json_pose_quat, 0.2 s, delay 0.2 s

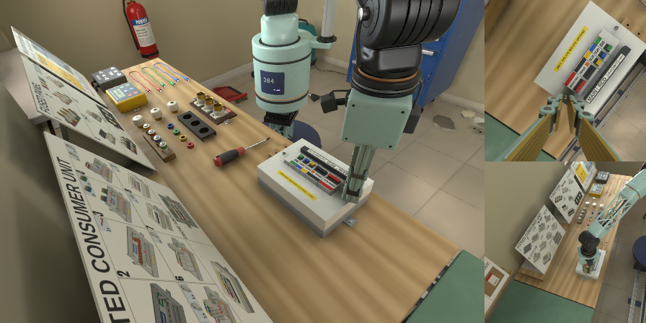R 861 471 94, 0 0 -100, -100 -3 0, 13. Base. Camera 1275 465 534, -63 -39 -67, -44 89 -10
{"arm": {"position": [0.861, 0.471, 0.094], "rotation": [0.000, 0.716, -0.698, 0.002], "gripper": 0.013}, "base": [0.000, 0.000, 0.000]}

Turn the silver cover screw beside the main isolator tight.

{"arm": {"position": [0.856, 0.469, 0.094], "rotation": [0.000, 0.904, -0.427, 0.002]}}
